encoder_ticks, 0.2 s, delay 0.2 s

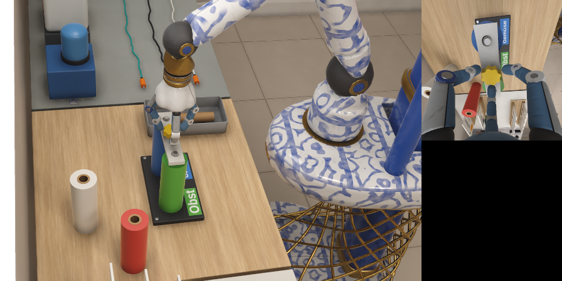R joints -10 19 6 103 -2 57 -135, 486 114 210, 1 0 -100, -88 47 0, 45, tips 0 -30 146, 26 15 147, -27 15 146. Torso joints 457. Base. Camera 597 1152 1212, -14 -70 -70, -99 9 11
1930,2269,2111,3218,2025,2701,510,45,0,-30,146,26,15,147,-27,15,146,457,0,0,2048

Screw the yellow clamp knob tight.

2030,2278,2231,3215,1979,2707,91,45,0,-30,146,27,15,147,-26,15,147,457,0,0,2048
